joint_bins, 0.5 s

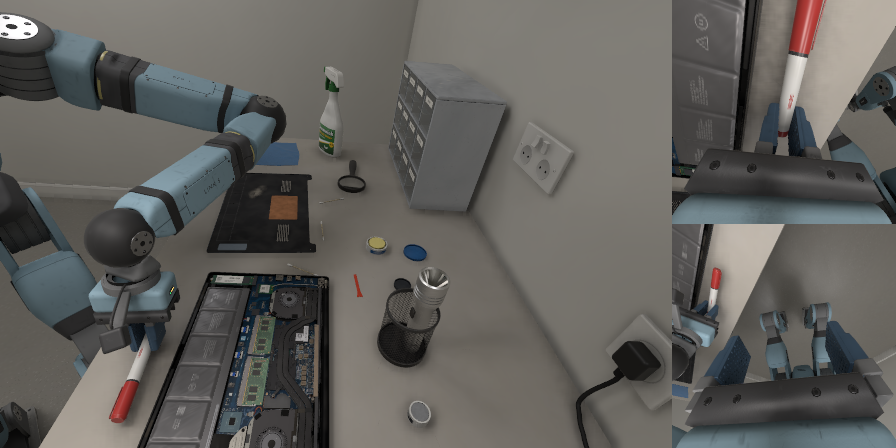R joints 94 15 -83 100 -85 98 -95, 511 16 245, 0 0 -100, 0 -100 0, 94. L joints 65 55 -82 121 67 -78 26, 492 241 29, 14 -11 -98, -64 -77 0, 16. Torso joints 219. Camera 882 202 487, -52 61 -60, 72 69 8

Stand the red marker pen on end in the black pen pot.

128 128 128 128 128 128 128 255 156 129 132 128 146 93 99 1 129
